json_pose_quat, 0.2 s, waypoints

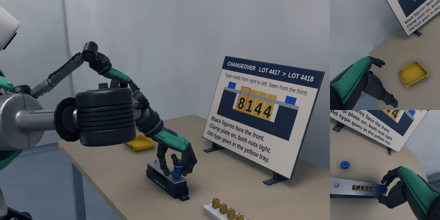R 497 -203 68, 0 2 -100, 92 -38 -1, 30, tips 15 24 124, 24 69 125, 6 69 125, -10 40 66, -21 39 60. L 541 251 159, 0 0 -100, -100 0 0, 96, tips 15 12 123, 23 -106 124, 6 -106 125, -10 -40 66, -21 -39 60. Base. Camera 11 -1055 511, 46 85 -27, 87 -48 -4
{"right": {"position": [0.497, -0.203, 0.068], "rotation": [0.008, -0.832, -0.555, -0.008], "gripper": 0.030, "thumb": [0.015, 0.024, 0.124], "index": [0.024, 0.069, 0.125], "middle": [0.006, 0.069, 0.125], "ring": [-0.010, 0.040, 0.066], "little": [-0.021, 0.039, 0.060]}, "left": {"position": [0.541, 0.251, 0.159], "rotation": [0.000, -0.707, 0.707, 0.000], "gripper": 0.096, "thumb": [0.015, 0.012, 0.123], "index": [0.023, -0.106, 0.124], "middle": [0.006, -0.106, 0.125], "ring": [-0.010, -0.040, 0.066], "little": [-0.021, -0.039, 0.060]}, "base": [0.000, 0.000, 0.000]}

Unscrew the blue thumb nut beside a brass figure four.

{"right": {"position": [0.498, -0.204, 0.067], "rotation": [0.005, -0.953, -0.302, -0.005], "middle": [0.006, 0.070, 0.125]}, "left": {"position": [0.541, 0.251, 0.158], "ring": [-0.010, -0.040, 0.067]}}
